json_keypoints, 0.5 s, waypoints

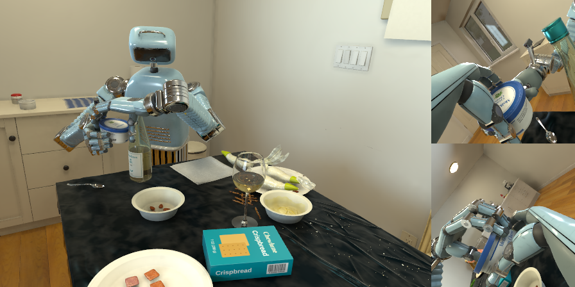R 599 102 219, -8 99 10, 100 8 0, 85, tips 16 39 127, 25 142 127, 7 140 127, -11 132 123, -27 135 106. L 606 114 232, -6 -30 -95, 6 95 -30, 95, tips 15 -33 129, 25 -146 127, 6 -143 128, -12 -139 123, -27 -142 106. Camera 1392 630 513, -91 -24 -33, -27 96 4
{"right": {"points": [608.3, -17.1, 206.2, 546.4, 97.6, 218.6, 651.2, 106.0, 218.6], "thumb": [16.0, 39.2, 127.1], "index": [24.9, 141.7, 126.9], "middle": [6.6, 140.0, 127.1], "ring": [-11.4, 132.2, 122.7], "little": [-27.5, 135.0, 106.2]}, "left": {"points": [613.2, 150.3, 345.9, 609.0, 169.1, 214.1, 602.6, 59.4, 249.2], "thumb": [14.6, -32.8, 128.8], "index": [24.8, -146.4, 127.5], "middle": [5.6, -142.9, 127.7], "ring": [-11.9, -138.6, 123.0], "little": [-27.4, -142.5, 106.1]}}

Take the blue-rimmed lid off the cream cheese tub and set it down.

{"right": {"points": [610.5, -18.0, 205.5, 555.8, 97.3, 217.8, 645.8, 104.7, 217.3], "thumb": [16.9, 56.6, 128.6], "index": [23.4, 117.8, 127.9], "middle": [6.2, 124.6, 127.1], "ring": [-11.4, 130.6, 122.7], "little": [-27.4, 133.4, 106.2]}, "left": {"points": [611.8, 159.8, 368.0, 606.6, 163.2, 238.4, 600.6, 71.4, 273.8], "thumb": [15.1, -49.3, 130.5], "index": [23.6, -127.9, 130.8], "middle": [6.7, -135.5, 128.4], "ring": [-11.4, -136.5, 122.8], "little": [-27.2, -142.0, 106.2]}}
